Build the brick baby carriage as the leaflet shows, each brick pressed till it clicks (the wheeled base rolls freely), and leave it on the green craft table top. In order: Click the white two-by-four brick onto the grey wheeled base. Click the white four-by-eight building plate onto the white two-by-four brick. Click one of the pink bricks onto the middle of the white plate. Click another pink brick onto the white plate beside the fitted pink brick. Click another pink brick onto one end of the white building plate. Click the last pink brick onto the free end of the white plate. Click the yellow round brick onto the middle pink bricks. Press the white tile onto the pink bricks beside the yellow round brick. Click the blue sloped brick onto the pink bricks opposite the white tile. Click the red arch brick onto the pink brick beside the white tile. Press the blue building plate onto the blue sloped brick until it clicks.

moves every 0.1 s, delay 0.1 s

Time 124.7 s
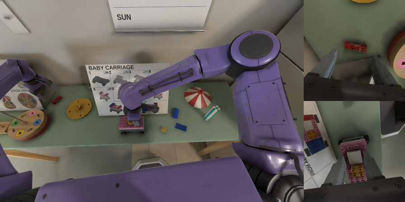C556 R483629308499600500502500400041e561541312 L343637354489599505459500409076e384564277

hold
hold
R500500500500500500472
hold
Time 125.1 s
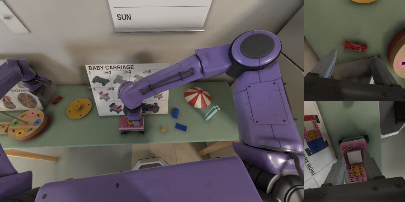C556 R483629308500600500502500400037e561541312 L343637354489599505459500409076e384564277

R501500500
hold
R501502499
R500505500
R500508500
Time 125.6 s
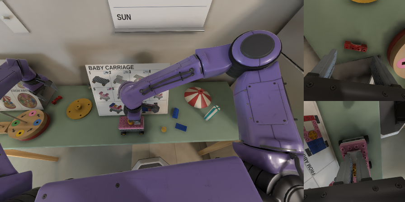C556 R483629308500600500502500400013e561541312 L343637354489599505459500409076e384564277

R500508500
R500508500
R500508500
R500509500
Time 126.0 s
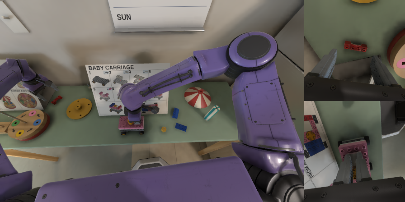C556 R483632308500600500502500400013e560542313 L343637354489599505459500409076e384564277

R501509500
R501510500
hold
R501505500
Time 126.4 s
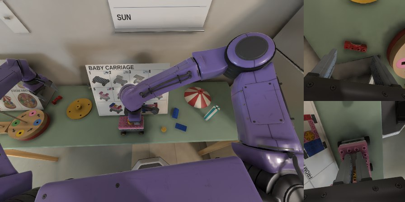C556 R483633308499600500502500400013e559543313 L343637354489599505459500409076e384564277

R501502500
R501498500
R501495500
R500494500
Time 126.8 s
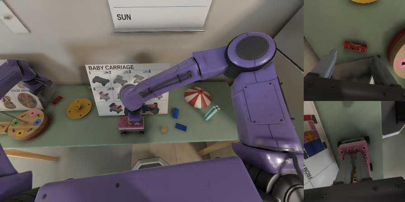C556 R483632308500600500502500400013e560542313 L343637354489599505459500409076e384564277

hold
hold
hold
hold
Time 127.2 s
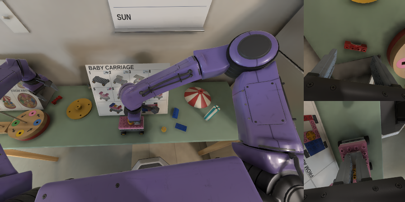C556 R483631308500600500502500400013e560541312 L343637354489599505459500409076e384564277

R500491500e503499500
R501482500500500500509
R505475501500501500500
R511475503500503500521
R522480508500505500500
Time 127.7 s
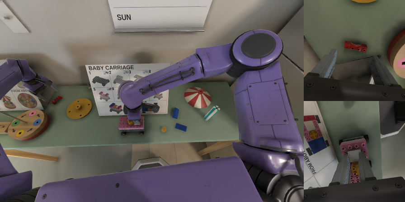C556 R483627308500600500502500400022e561540312 L343637354489599505459500409076e384564277

R533487513500507500522e535494494
R547496518500508500500e546499493
R556503521499510500509e554505492
R563509523499510499500e557508489
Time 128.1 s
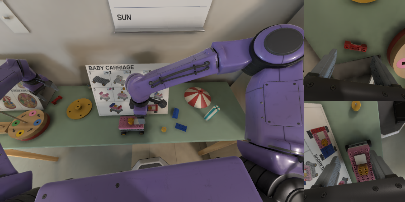C556 R492622311499600501495501400066e571537310 L343637354489599505459500409076e384564277

R565511524500511499500e558511486
R566512525500511499500
R566513525500511499500
R565514524500510499500
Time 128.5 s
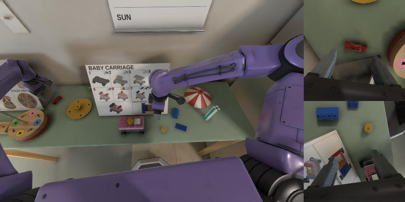C556 R514625320499600500482500402076e594541304 L343637354489599505459500409076e384564277

R562516523500510499500e548520477
R554520520500509500500
R543524516500508500500
R529525511500506499500
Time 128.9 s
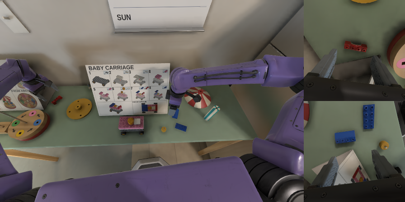C556 R531629327499600500473500404076e605546299 L343637354489599505459500409076e384564277

R517523506500505499500
R508515503
hold
R501503500
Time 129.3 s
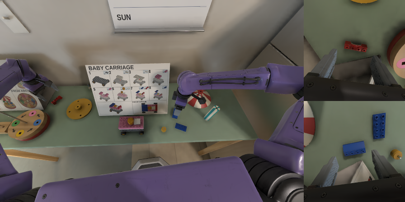C556 R538637329500600500468500405076e609550297 L343637354489599505459500409076e384564277

R501501500
hold
hold
R500511500500499500500
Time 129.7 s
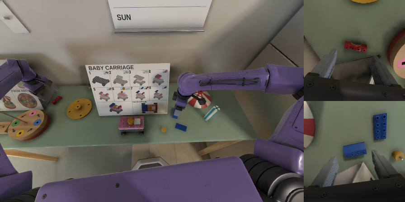C556 R539637329500600500467500406076e609550297 L343637354489599505459500409076e384564277

R500522500500498500500
R500533499
R499535500500498500500e494516511
R499532499e494517510
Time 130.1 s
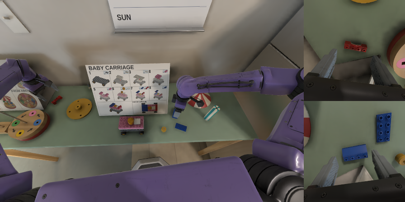C556 R539644329500600500469500405076e608552299 L343637354489599505459500409076e384564277

R499526500
R500517500
hold
hold
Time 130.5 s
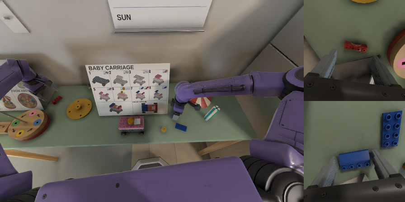C556 R538652329500600500470500405076e607557301 L343637354489599505459500409076e384564277

R500501499500500500476
hold
hold
hold
hold
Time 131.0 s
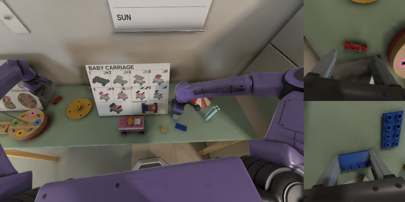C556 R538653329500600500470500405063e606557302 L343637354489599505459500409076e384564277

hold
R500491500500499500500
R500482500500497500500
R499474499500492500500
R497471497500485500500
R493472495500480500500
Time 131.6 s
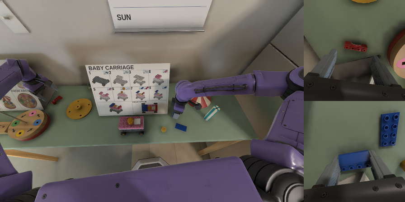C556 R538648329500600500472500404063e607555300 L343637354489599505459500409076e384564277

R490474493500477500500
R487478493500475500500e498495500
R486481492500475500500
R484484491500475500500
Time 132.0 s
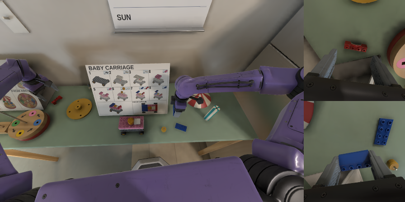C556 R535639327500600500498500400063e607552299 L343637354489599505459500409076e384564277

R483486491500475500500
R481488491500475500500
R481490492500474500500
R480492492500474500500e488500509
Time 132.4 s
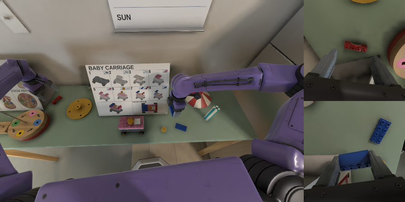C556 R531635325500600500522500403063e605550300 L343637354489599505459500409076e384564277

R480493492500475500500
R479494491500475500500
R479494491500475500500
R478494491500475500500
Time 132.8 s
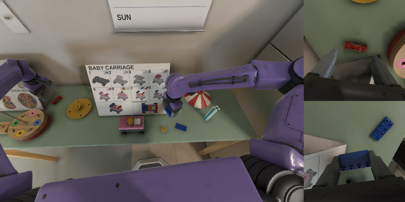C556 R524633322500600500548500412063e601550303 L343637354489599505459500409076e384564277

R479495492500475500500
R479495493500475501500e485502509
R479496493500475501500e484506510
R479495493500475501500
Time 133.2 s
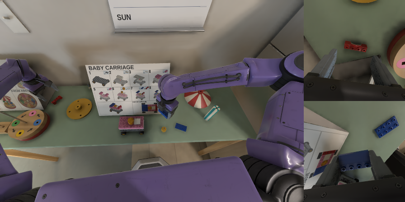C556 R518631320500600500570500429063e596549306 L343637354489599505459500409076e384564277

R478495493500474500500
R478495494500475500500
R478495495500475500500
R479496495500475500500
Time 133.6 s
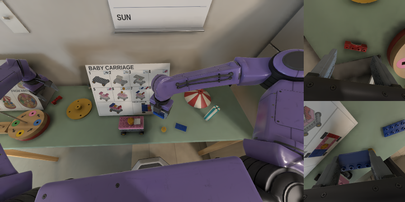C556 R511630317500600500587500451063e591550309 L343637354489599505459500409076e384564277

R479496495500475500500e482507509
R479496495500475500500
R478496496500474500500
R478496496500474501500
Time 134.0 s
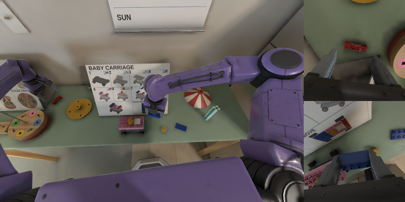C556 R504628316500600500597500477063e585552312 L343637354489599505459500409076e384564277

R478496496500475501500
R479496496500475501500
R479496496500475500500e481507506
R478496496500475500500e480508506
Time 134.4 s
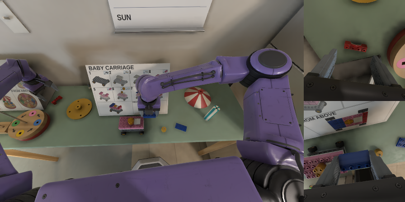C556 R497627315500600500600500504063e579553314 L343637354489599505459500409076e384564277

R478496496500475500500e480509506
R478496496500475500500
R478495495500475500500
R478496495500475500500
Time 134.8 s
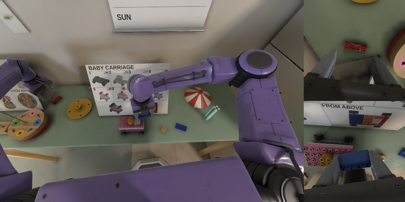C556 R490626314500600500595500531063e573555316 L343637354489599505459500409076e384564277

R478496495500475501500
R478496495500474501500e480509503
R478496495500474501500e481511503
R478496495500474500500e478509502
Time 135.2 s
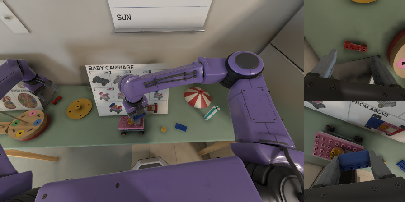C556 R483625312500600500583500556063e567557317 L343637354489599505459500409076e384564277

R478496495500475500500e480510502
R478497495500475500500
R479497494500475500500
R479498495501475500500
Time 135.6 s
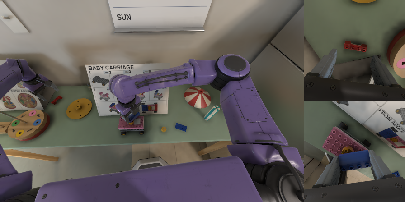C556 R476623310500600499561500579063e558561318 L343637354489599505459500409076e384564277

R480498495501475501500
R480499495500475501500
R481499495500475501500e482512499
R482501496500475500500e483515499
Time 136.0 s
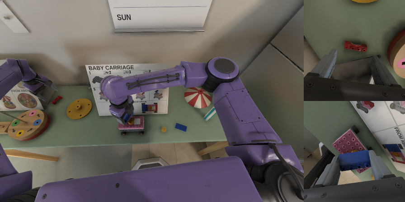C556 R470623309500600500541500591063e554562318 L343637354489599505459500409076e384564277

R483502496500475500500
R486503498500477500500
R489504498500479500500
R493504499500483500500
